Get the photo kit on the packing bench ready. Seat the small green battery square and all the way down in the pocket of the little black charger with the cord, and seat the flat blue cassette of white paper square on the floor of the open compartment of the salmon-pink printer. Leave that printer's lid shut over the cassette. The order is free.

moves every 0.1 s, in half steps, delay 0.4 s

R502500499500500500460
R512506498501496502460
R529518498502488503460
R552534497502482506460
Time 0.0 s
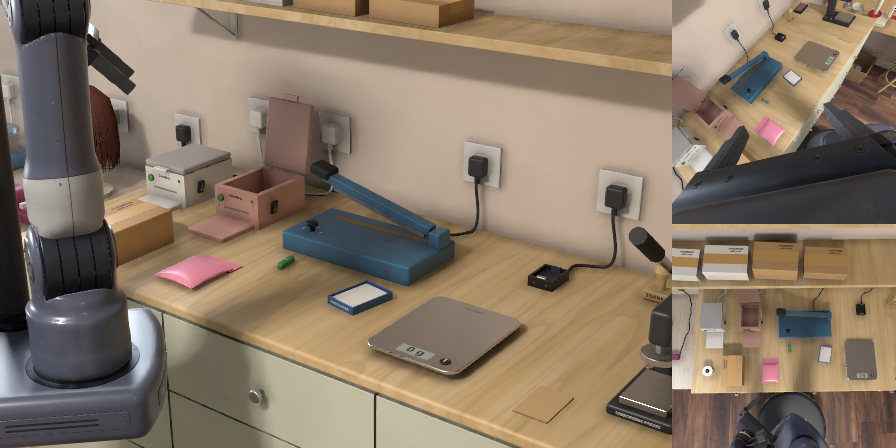C522 R420611661569572510520494402110e413563579

R568548499502478506460
R578558499502476503460
R582564497501478502460
R580564495501480502460
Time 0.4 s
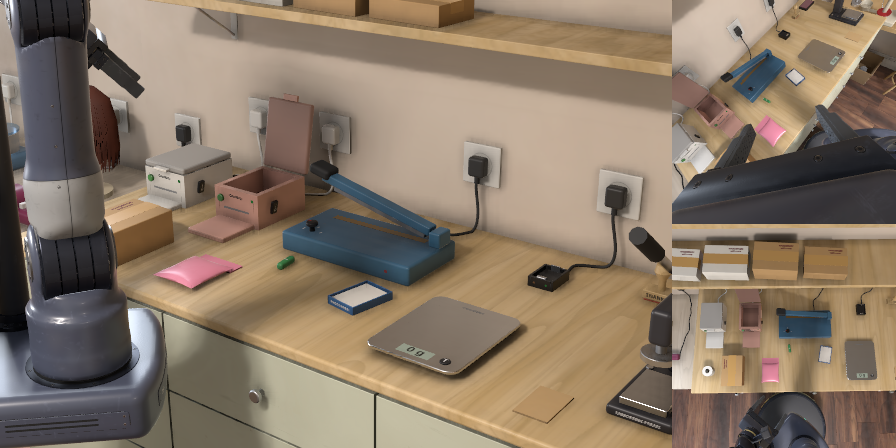C522 R426615662566573516528496404080e414564574

R579566496498482501465
R577568495497484500500
R577572495496486501500
R575572494496488501500
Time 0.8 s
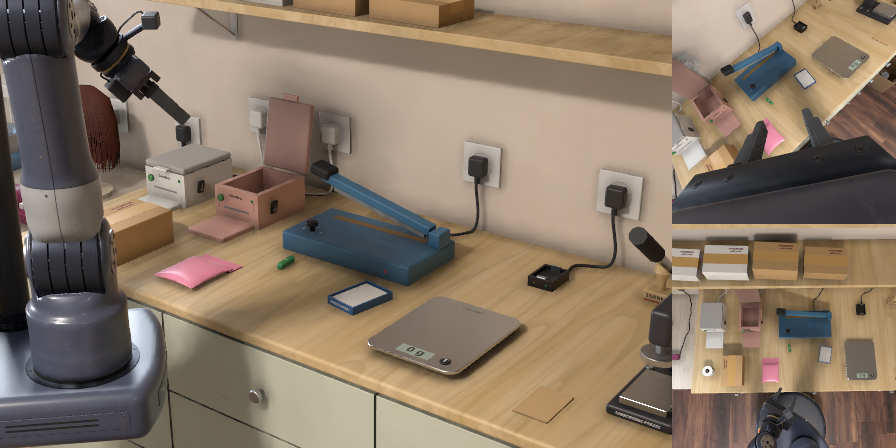C522 R443629662561574527543498410044e410566565

R573574496496488501500
R573578496496488501500
R573578496497488502500
R572580494498488504500
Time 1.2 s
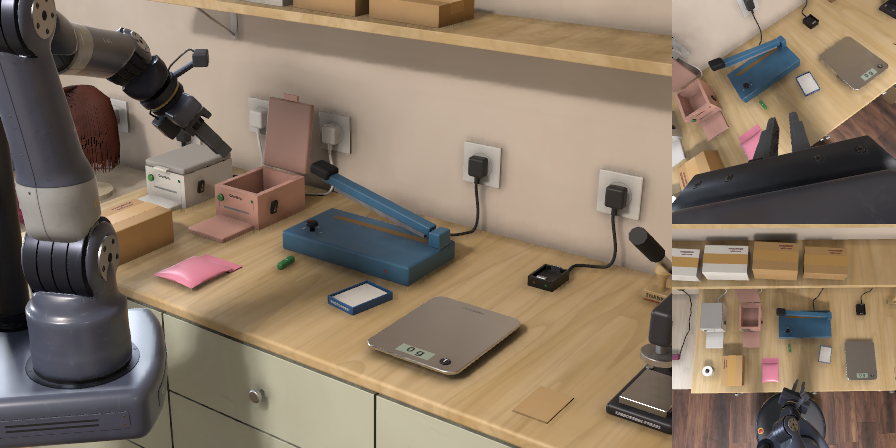C522 R457642661558576531551496414018e404565568

R570578495500490503500
R567580495501490502500
R566582496502488503500
R563578496504488502500
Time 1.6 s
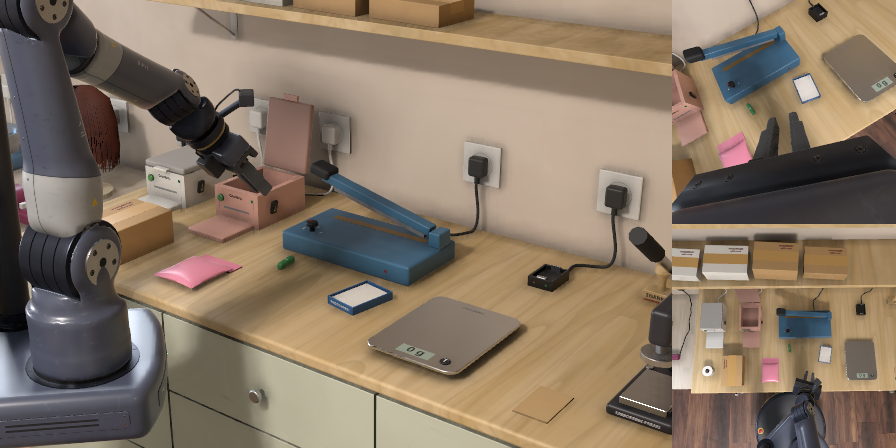C522 R473659661554577534559495419018e405563583

R563576496506490501500
R552562497506492501500
R536542497506494501500
R520524497
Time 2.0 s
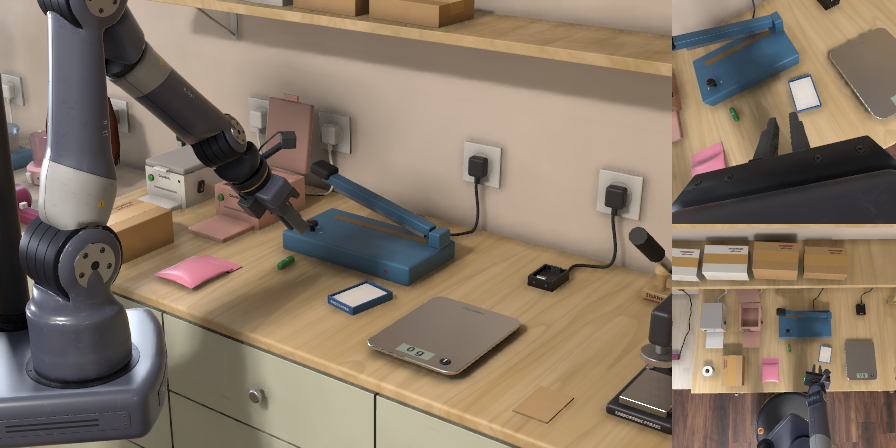C522 R489678661548578540566497425018e424565604

hold
hold
hold
hold
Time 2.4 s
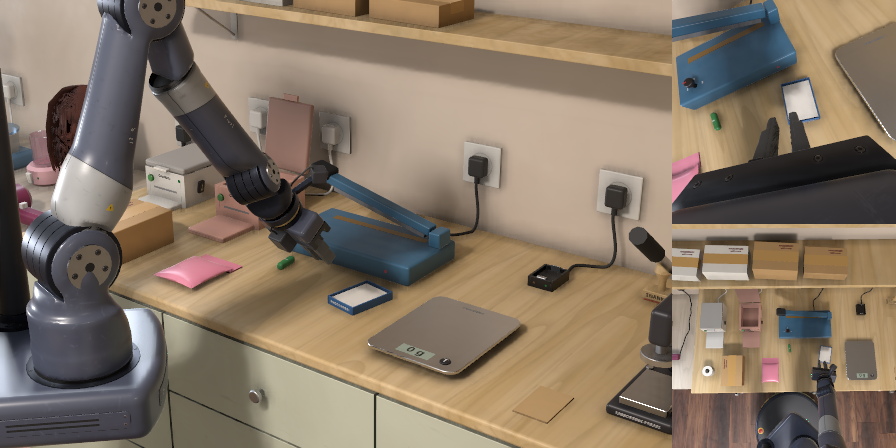C522 R497689661546577545570500428018e438570611

hold
hold
R499498496
hold
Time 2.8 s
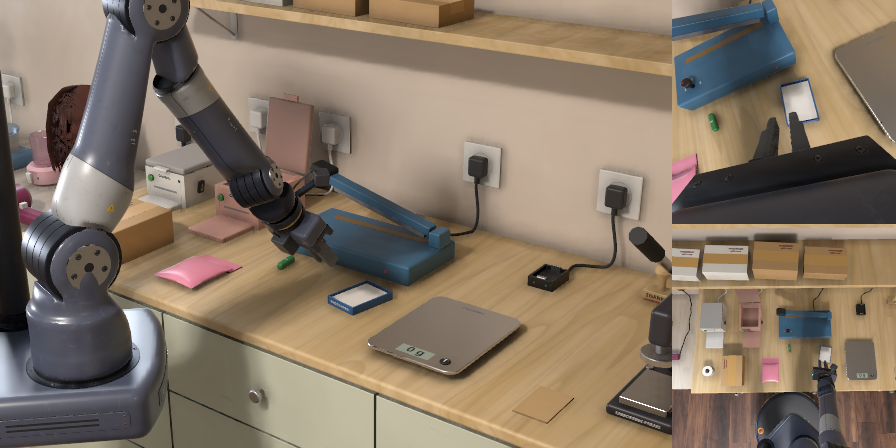C522 R497689661546577545569500428018e438570611

hold
R501502502
R507514509
R515530516
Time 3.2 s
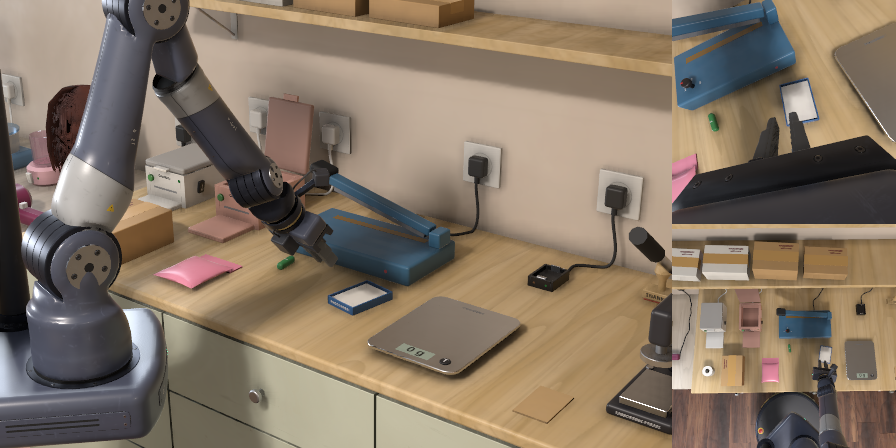C522 R497688661546577544569500428018e438570611

R526546526
R532556534
R529552530
R521538524
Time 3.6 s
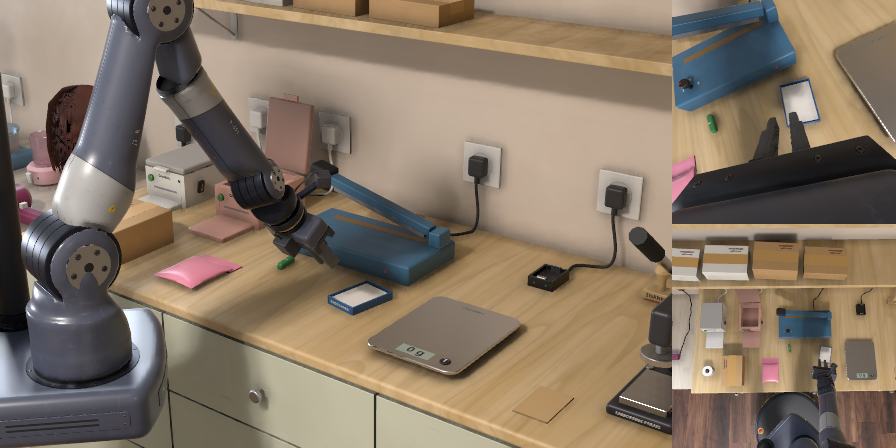C522 R499692663546577544569500428018e442572613

R515528516
R512522511
R508512507
R504504502
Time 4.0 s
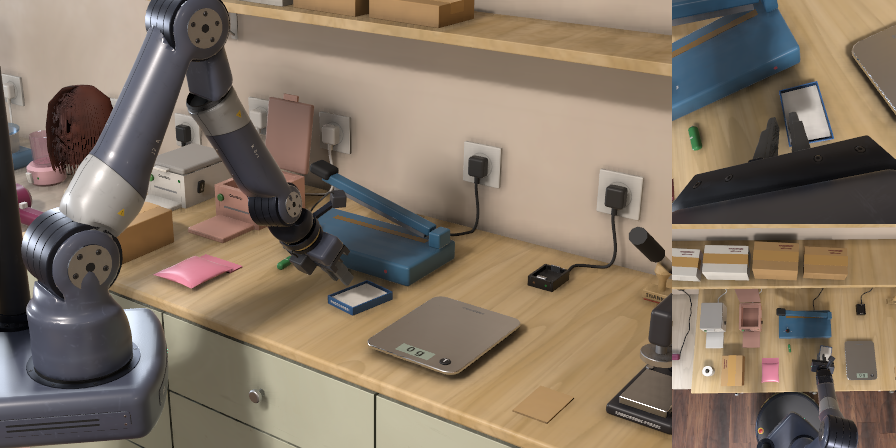C522 R505702670546577544569500428018e452580623

hold
R500502497500500500482
hold
hold
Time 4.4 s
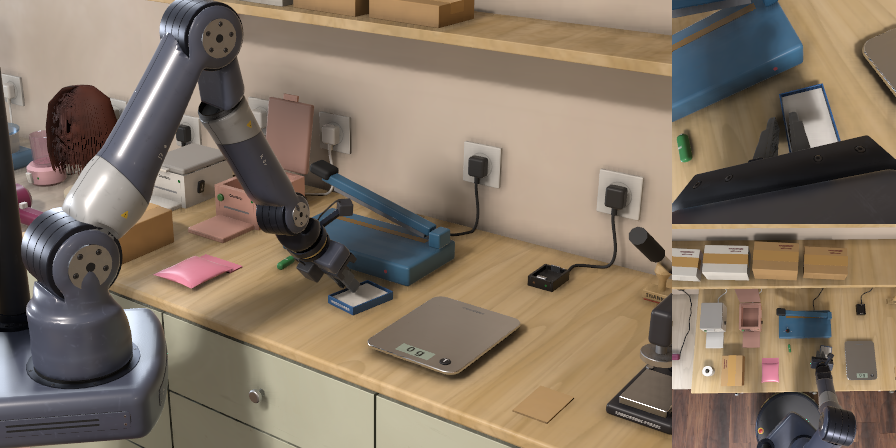C522 R507706672546577544569500428018e455583625

R499502498500500500500
hold
hold
R499478498
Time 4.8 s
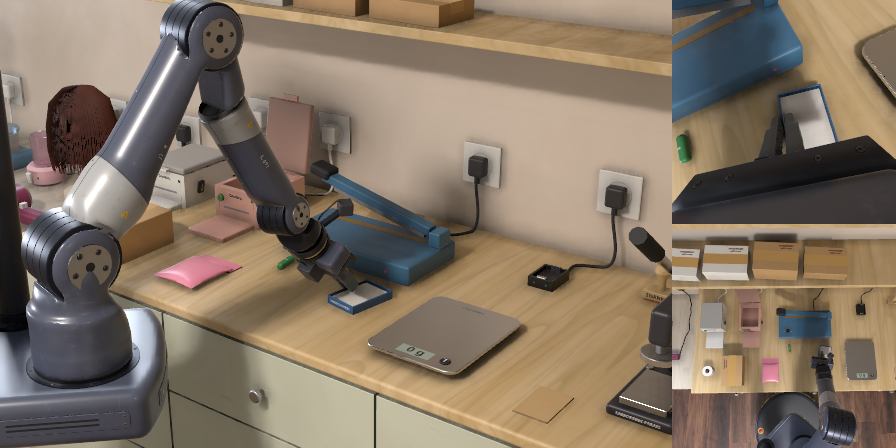C522 R507706672546577545570500428002e455583625

R497454500
R487436506500498500500
R474436516498496501500
R451440534497494500500
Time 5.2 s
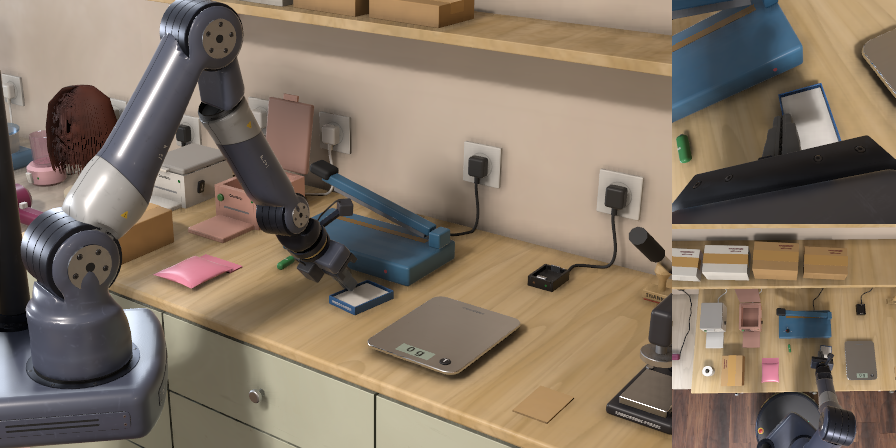C522 R507705672546577544569500428001e455583625

R431452552494490499500
R421458568494488499500
R420464576494488499500
R423470579494488499500
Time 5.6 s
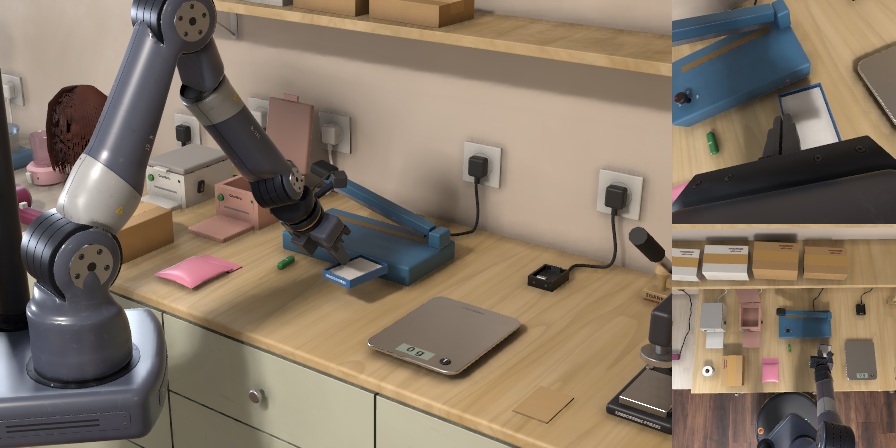C522 R501691676545577545571499430001e443575620

R429472582497488500500
R435476585498488501500
R437480588498490501500
R440482591499492498500
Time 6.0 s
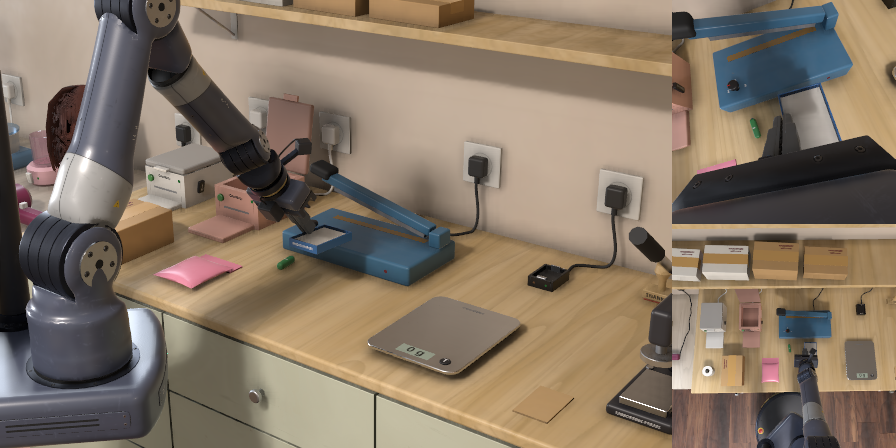C522 R487684689542579545576496436001e433572621

R443484596500494500500
R449486597500494500500
R455490597502496499500
R457492600503498500500
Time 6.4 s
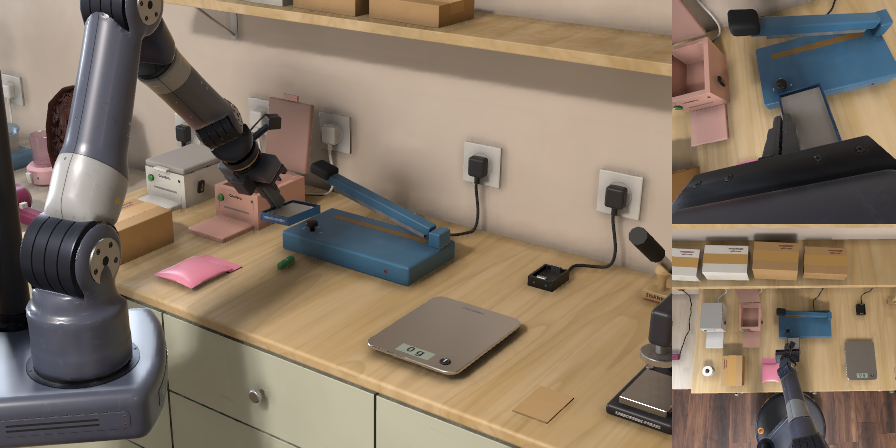C522 R471679711538580546582494442001e426573628

R460494601504500502500
R464496600506500501500
R465498604507502499500
R468498602507502499500
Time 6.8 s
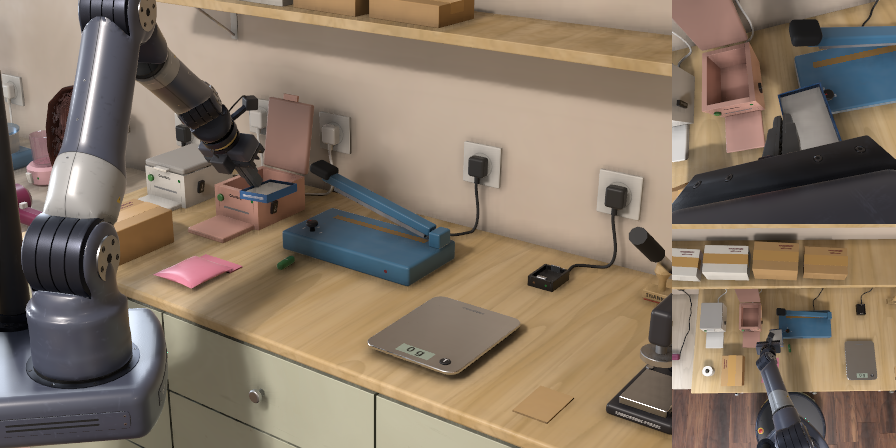C522 R460677733537580547583494445001e422579640

R472500596508502501500
R482500573507502502500
R487500551506502501500
R494498525
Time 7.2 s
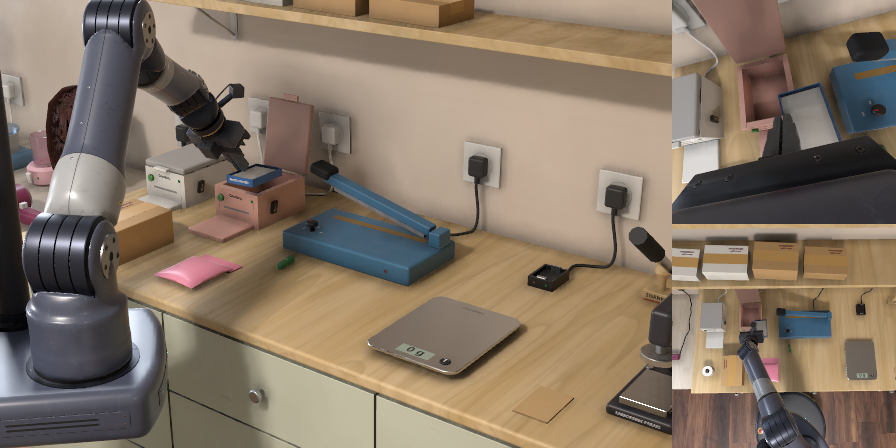C522 R452676755537578550582497443001e419590653

hold
hold
hold
hold
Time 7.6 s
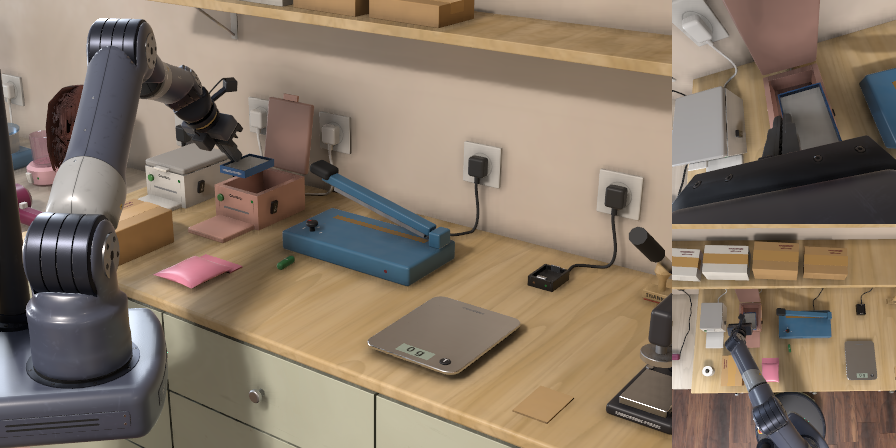C522 R449677767537577552582499442001e418597660

R512510516500502500500
R523524533
R530540540500502500500
R527546534
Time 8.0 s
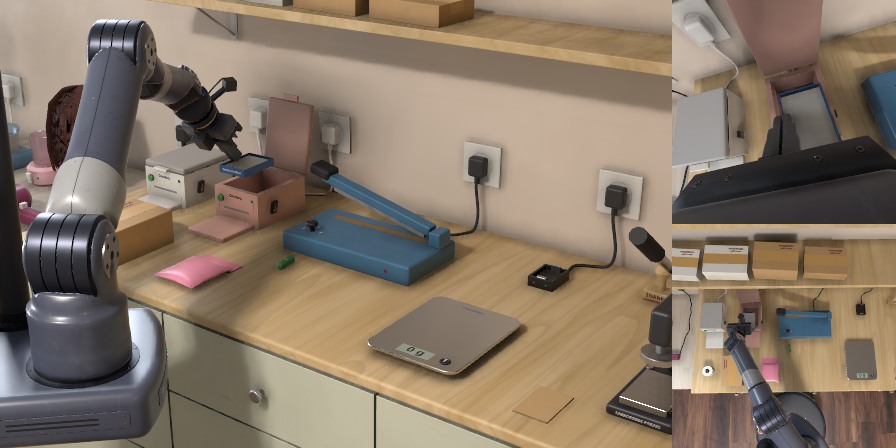C522 R449677768537577552582500442001e418598660

R519554521502502499500
R508556507
R499552498
R498546497
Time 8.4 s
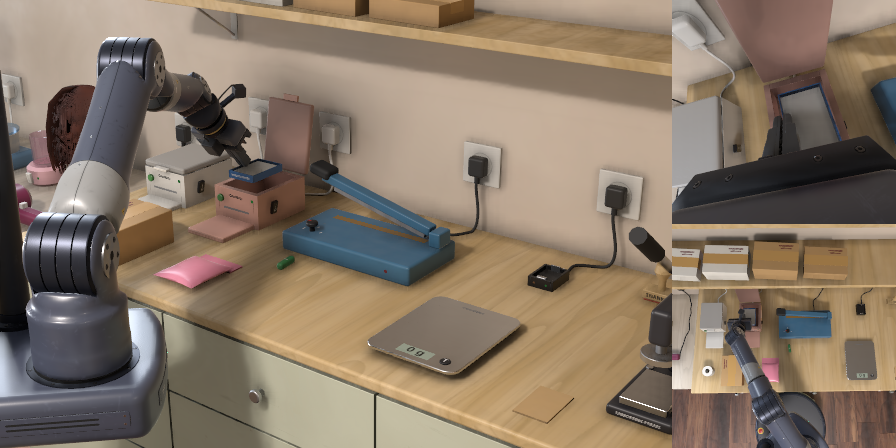C522 R454685776538577551581500441001e421609668

R499532498
R499522498
R500510497
hold
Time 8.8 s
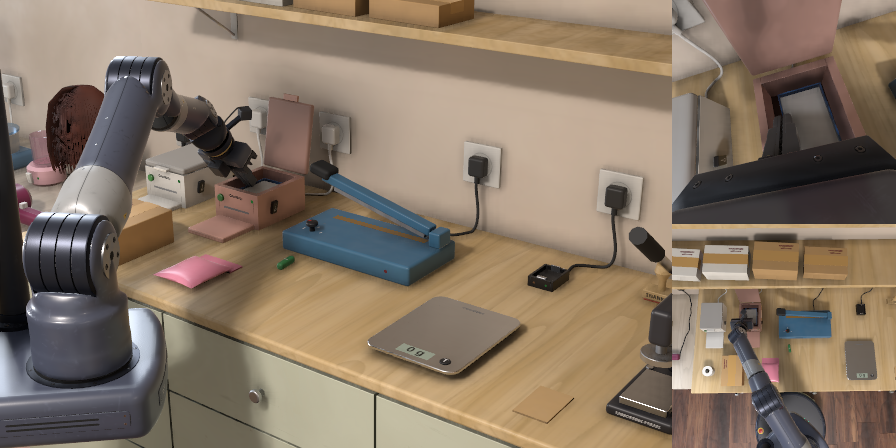C522 R455695777539577551580499440001e422614671

R500504497
hold
hold
R500504497498500501510
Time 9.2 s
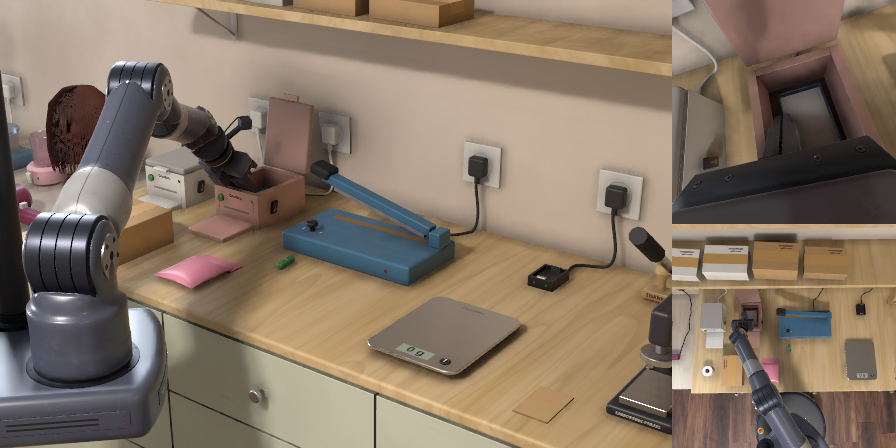C522 R455699777539576552580500441001e422617672

R500504497498500501508
hold
hold
R499492496
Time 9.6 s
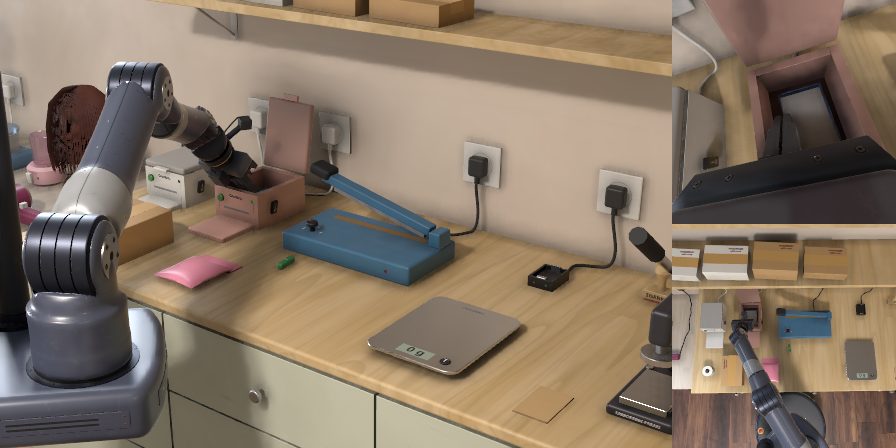C522 R455699777539576552580500441005e422617672

R499470496
R500442497
R502422499
R510410503506502495500
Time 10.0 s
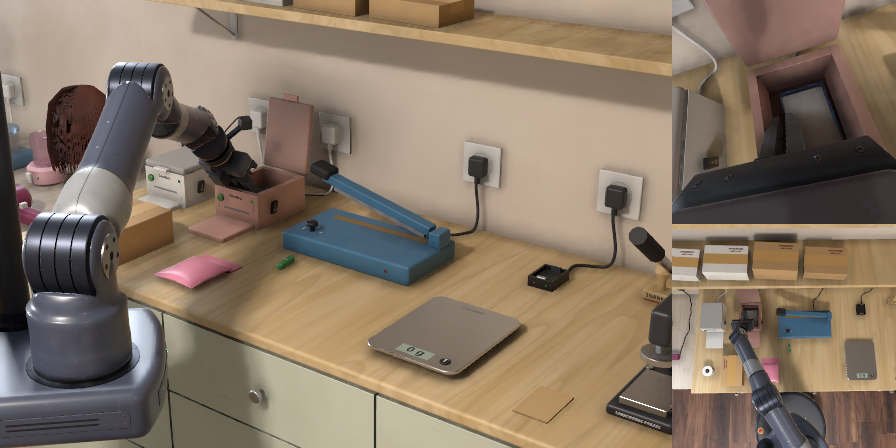C522 R455699777538577552580500441009e422617672

R522404508514502489500
R531400514522502485500
R539398517526502482500
R541402519527502479540
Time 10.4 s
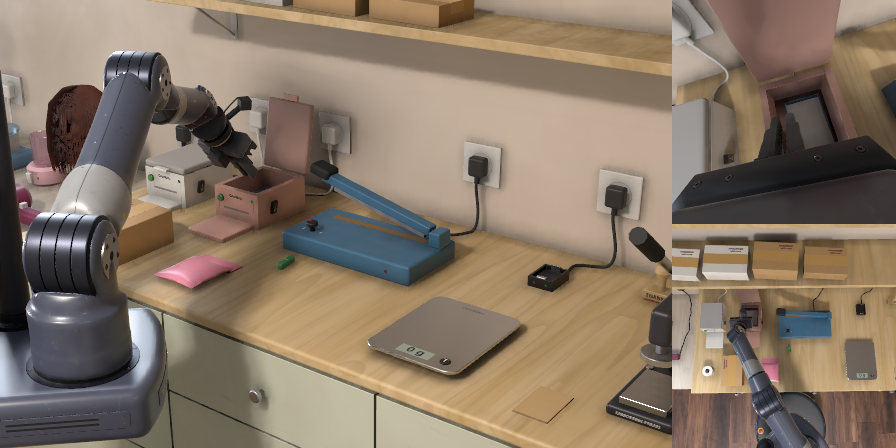C522 R456684777540575553580500440009e421610668

R541408519525502480540
R534426514522500483540
R525444509517500486540
R514470504509500493540
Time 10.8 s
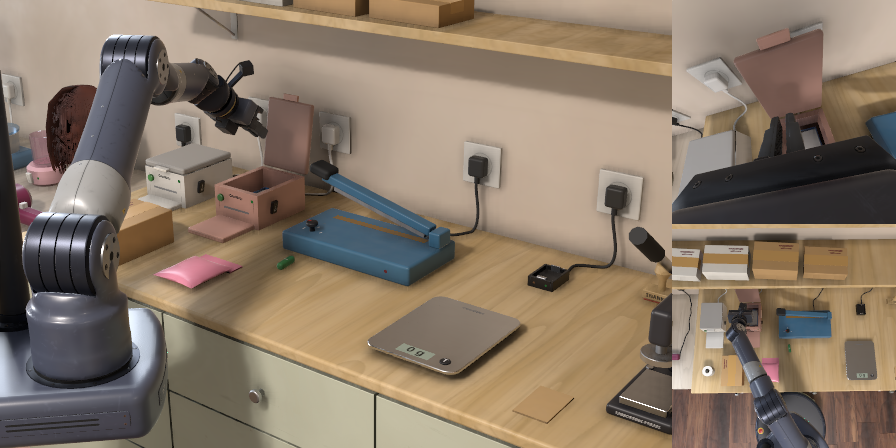C522 R464663781549559564579500439009e422603664

R506486501505500496540
R502496499502500499536
hold
hold
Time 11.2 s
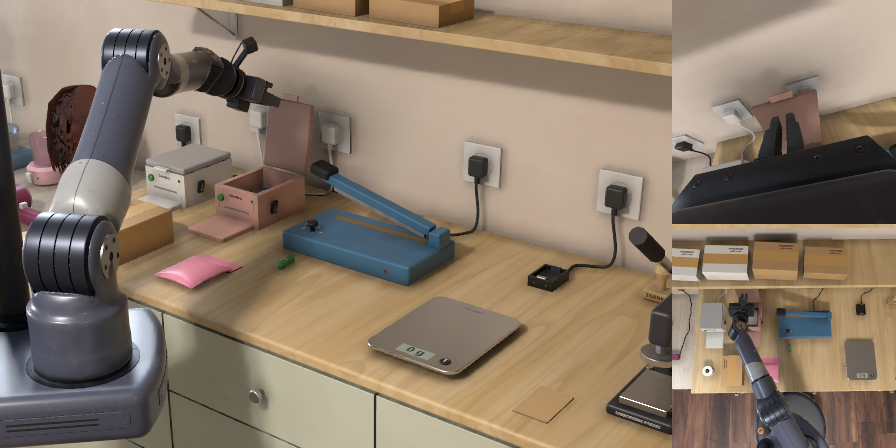C522 R469651784554546570579500439018e423602663

hold
hold
R512498511
R524498527500502500500
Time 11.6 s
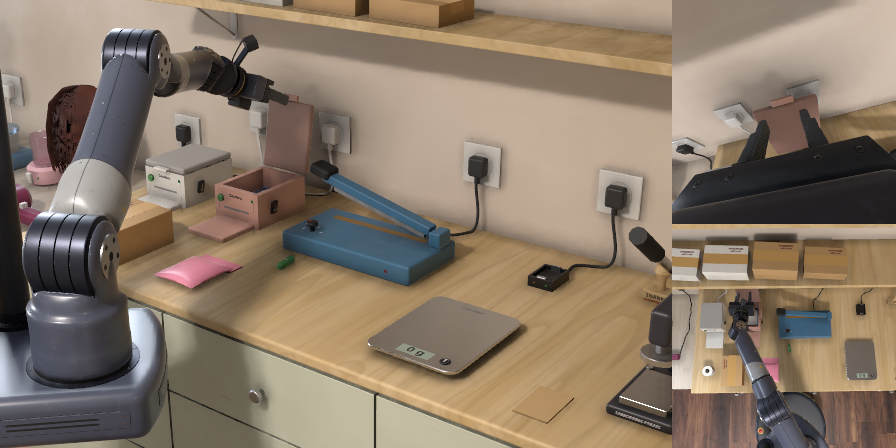C522 R470651784555545570579500439054e423602663

R530502535
R528500532
R524502524
R516504518
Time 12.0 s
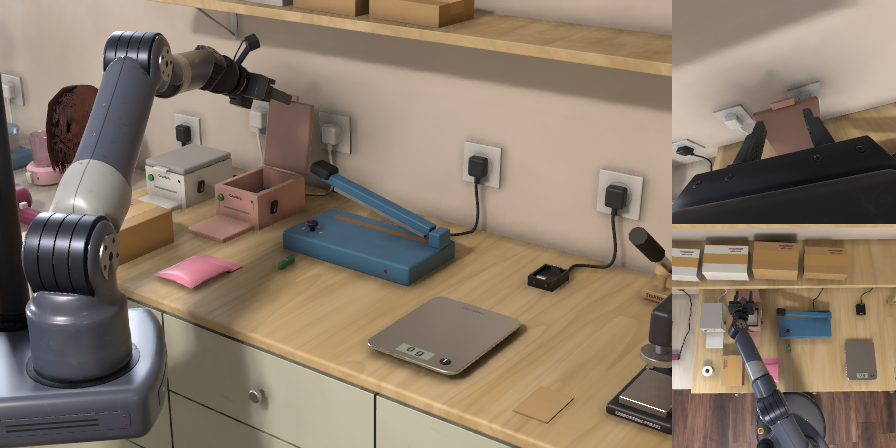C522 R471650786555545570579500439054e424603663

R511504514
R510504510
R507504505
R504502502
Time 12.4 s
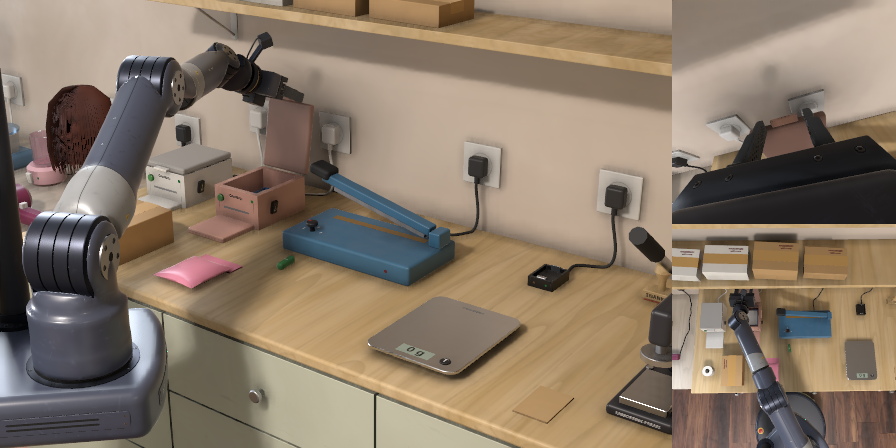C522 R477652794555546570579500438054e427616670

hold
hold
hold
R498500497500500500482
